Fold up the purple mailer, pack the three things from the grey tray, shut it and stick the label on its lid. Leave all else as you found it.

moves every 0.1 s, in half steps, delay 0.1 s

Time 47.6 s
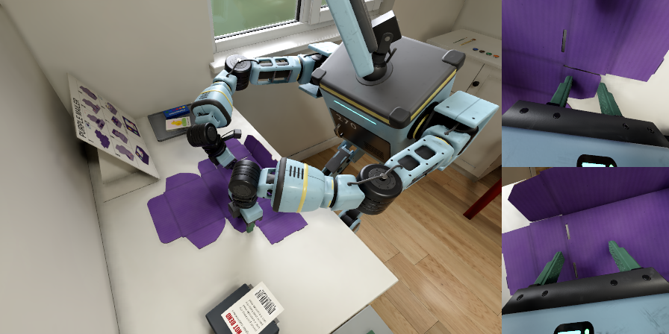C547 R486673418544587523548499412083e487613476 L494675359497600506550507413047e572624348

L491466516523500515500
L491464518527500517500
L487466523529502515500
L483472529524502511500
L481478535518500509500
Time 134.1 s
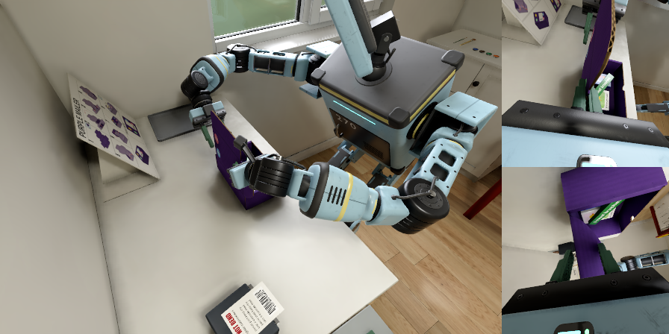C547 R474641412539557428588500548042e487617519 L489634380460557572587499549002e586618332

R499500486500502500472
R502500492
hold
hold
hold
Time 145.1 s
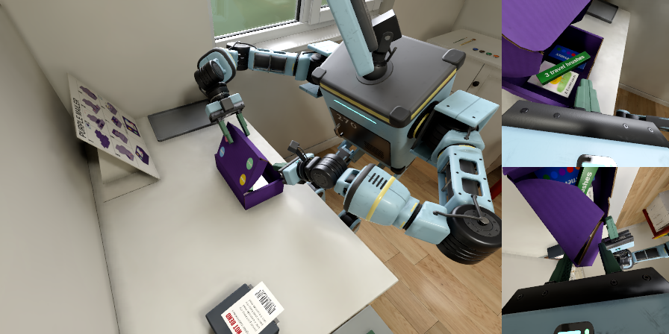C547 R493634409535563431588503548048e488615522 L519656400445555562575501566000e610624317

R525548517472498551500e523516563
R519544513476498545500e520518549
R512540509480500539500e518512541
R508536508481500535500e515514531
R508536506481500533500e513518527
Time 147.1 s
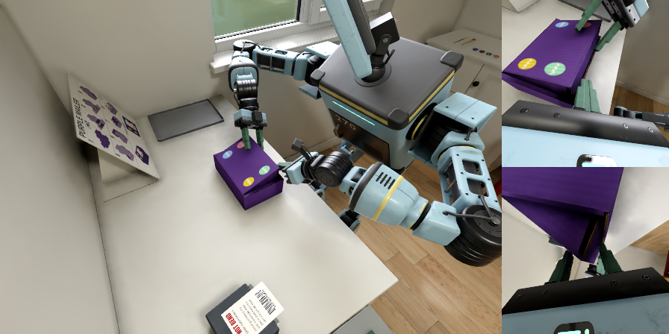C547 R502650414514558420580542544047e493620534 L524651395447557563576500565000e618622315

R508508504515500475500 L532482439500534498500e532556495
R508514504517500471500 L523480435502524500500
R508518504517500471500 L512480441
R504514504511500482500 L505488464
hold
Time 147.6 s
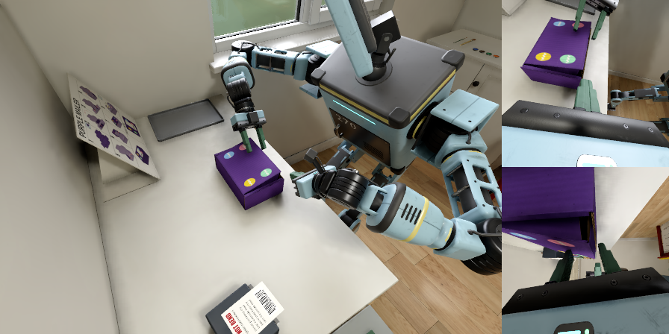C547 R504652415529563428587515548047e491620531 L530645379459557571587500549000e624629313

hold
hold
R502510498506500490500 L498500500500500500540
R502520500511500480500 L498500500500500500540
R500520500513500477500 L500500500500500500540
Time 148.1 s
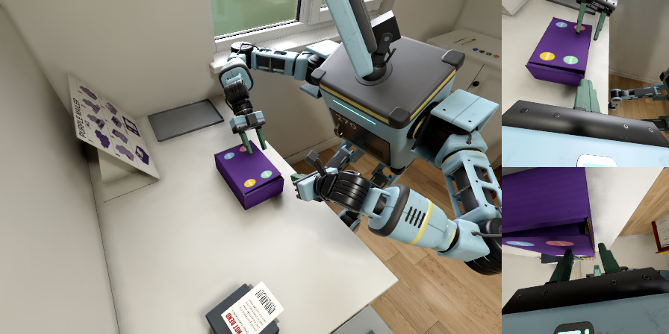C547 R504654415534564431587506548047e491621530 L530645379460557572587500549012e624629313

R498514500511500482500 L500500500500500500534
R498506498508500488500
hold
hold
R500498500 L495498478492496504500
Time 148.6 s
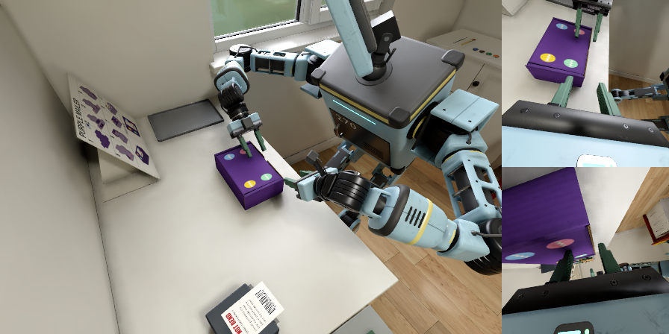C547 R504655415540564434587495548047e490622527 L530645379460557572587500549046e624629313

R500488500 L490496450482492511500
R500470500e500482500 L487490416473490517500
R498456502e500478498 L484486393465486521500
R494442506504506498500e502474502 L481484381459484526500
R487436515510516496500e506468512 L479486379459484526500
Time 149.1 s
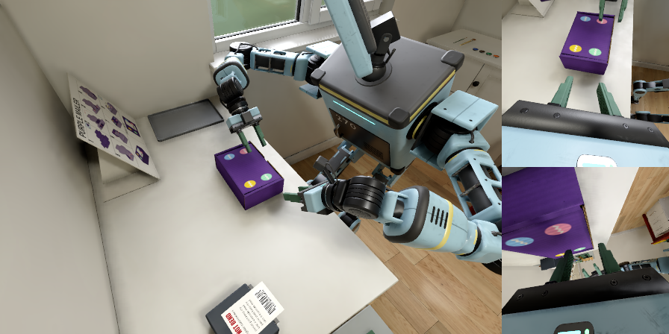C547 R504649416540564435588494548047e490619527 L527643359445564553581524554046e630626312

R471456529520532493500 L479492379459484526500
R460484544530546489500 L479504379459484526500
R454498552535554485500 L479520381459484524500
R452500556537556484500 L481528385461484524500
R450502558537558484500 L484536395465486521500
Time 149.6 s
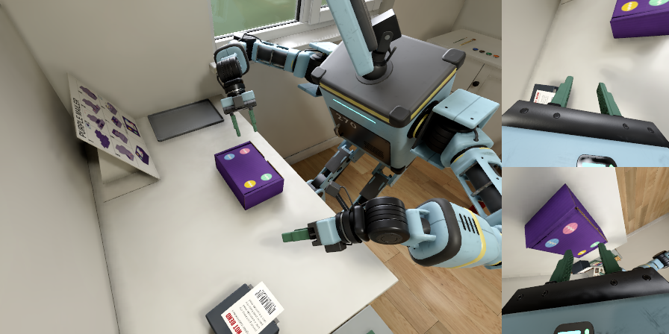C547 R494641428521578441597476504047e494611534 L521645324423562516561564547046e640625311

R452502558537558484500 L486536408467488519500
R452500558537558484500 L489528432477492515500
R452500560537558484500e506476502 L494518458486494511500
R454500560539558484500 L497508482e506502500
R458498560537556484500 L498504496498498500500e502496500
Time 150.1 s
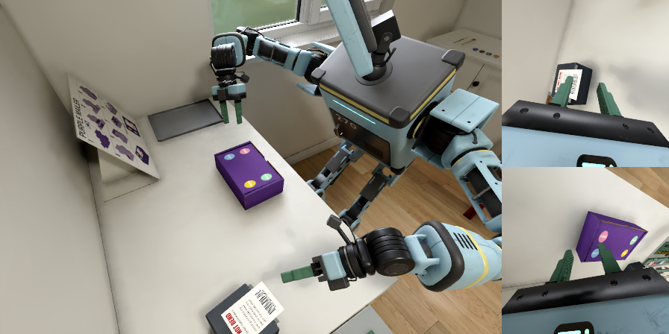C547 R482641442509591460581470450047e495607536 L518651308415553500549578538046e642629312

R460498556535554487500 Le500496500
R466500549531548487500
R475498535522534491500
R485500521514520495500
R494500510508508498500
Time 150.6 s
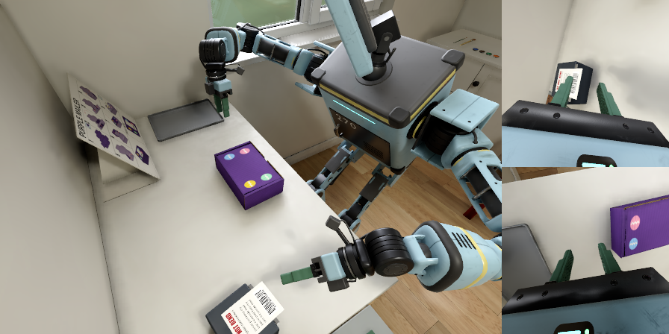C547 R473641455508598483549481415047e495603534 L518651308416553499549579537046e642628312

hold
R500500500500500500500
hold
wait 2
L490508490500500500508
L479514481
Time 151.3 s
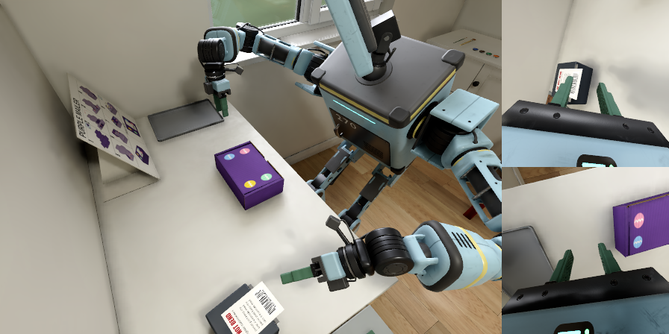C547 R473641456509598484548482414047e495603534 L517651307415553499549579537048e641628312

L471518475
L467514471498498502500
L469508473
L471500477
L475496481
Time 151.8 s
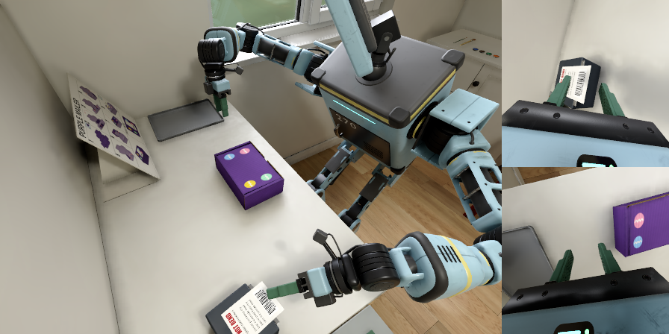C547 R473641456509598484548482414047e495603534 L510654301415553498548579537054e634630312

L481496485
L490498490
hold
hold
hold
hold
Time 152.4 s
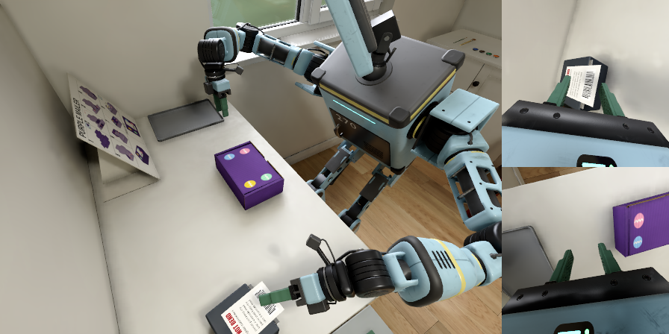C547 R473641456509598484548482414047e495603534 L506654298415553498548579537054e630631313

L500500500500500500460
L500500500500500500460
L500500500500500500460
L500498500500500500462
hold
L498502500
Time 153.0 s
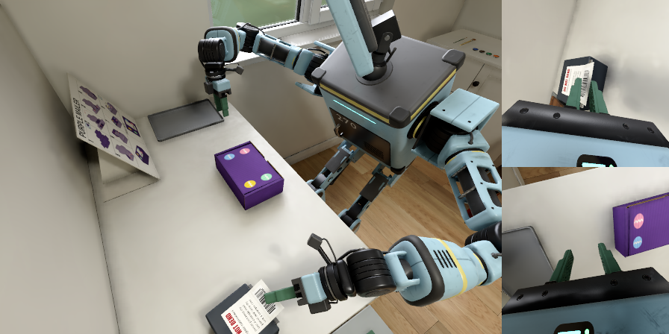C547 R473641456509598484548482414047e495603534 L507653298415553498548579537002e629630313

hold
hold
hold
hold
L512500509
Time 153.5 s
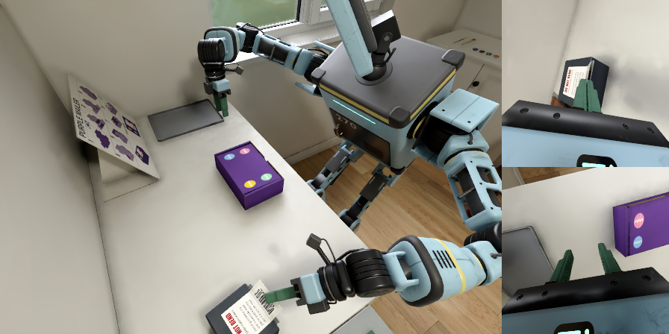C547 R473641456509598484548482414047e495603534 L506653298415552498548580537000e630630313

L525494519
L539488532e542486494
L545480534e548482494
L552480540
L558476546
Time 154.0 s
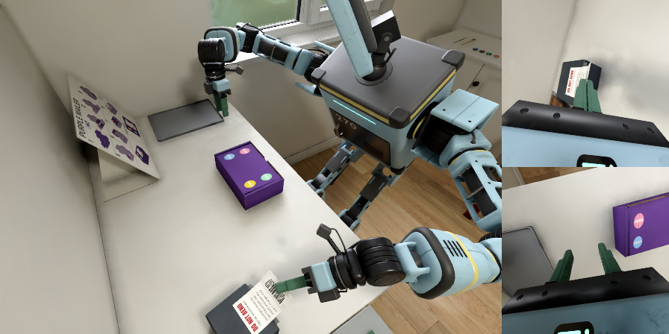C547 R473641456509598484548482414047e495603534 L513650304415553498548579537000e637628312

L560464546
L556450544
L542434544
L524428549
L499444570500502500500e484474499
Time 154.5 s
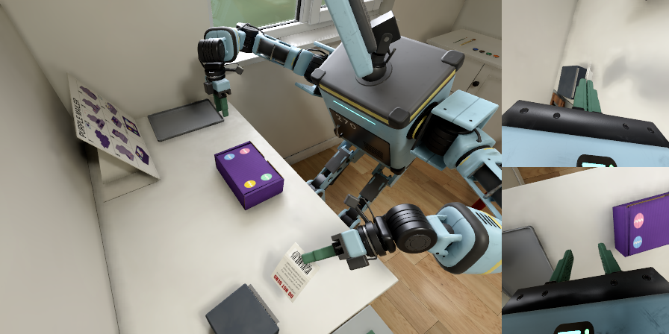C547 R473641455509598484548482414047e495603534 L529637317415553498548579537000e651623312

L478470591500504500500
L466486601500506500500
L464494604502506500500
L464494606500506500500
L464494606500504500500e422488505
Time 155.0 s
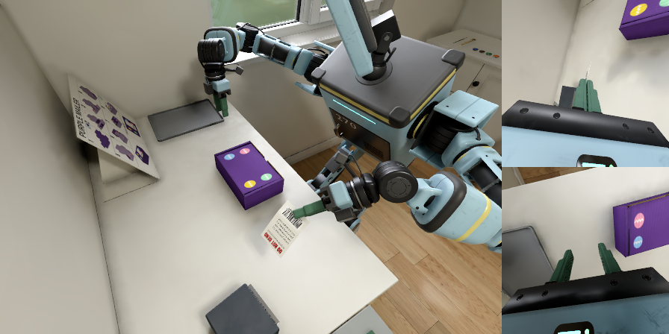C547 R473641455509598484548482414047e495603534 L522630342415553501550579536000e636620311

L464496606500504500500
L464498604500504500500
L464500604500506500500
L464502606500506502500e409490530
L464504606500504502500
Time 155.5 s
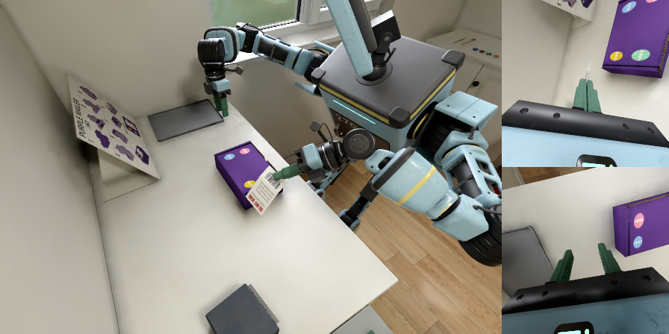C547 R473641455509598484548482414047e495603534 L513630371415553505552579533000e612618317

L464506604500504500500
L464506604500506500500
L466506603500506500500
L468506597500504500500e424492555
L472506587500504500500
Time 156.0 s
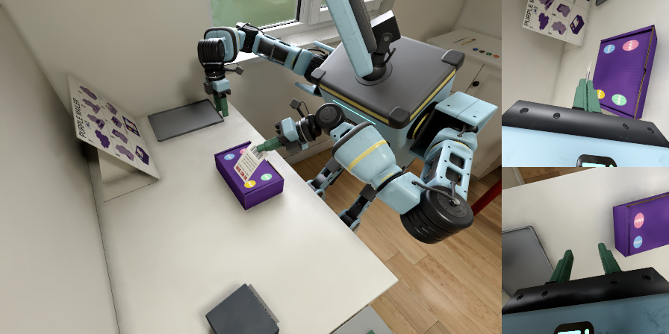C547 R473641455509598484548482414047e495603534 L503631399416553509553579531000e588617331

L478504561
L487502537
L495500516
hold
hold
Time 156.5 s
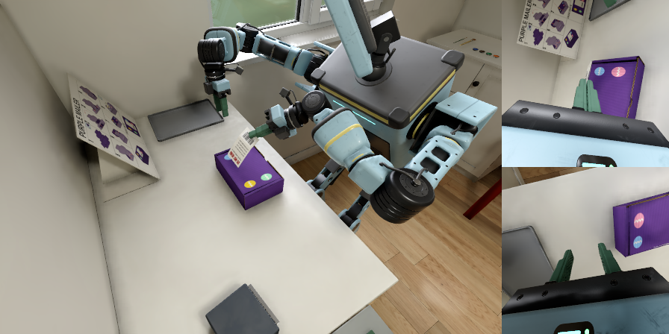C547 R473641456509598484548482414047e495603534 L499632411416553510553579530000e581616337

hold
hold
hold
L502500502
hold
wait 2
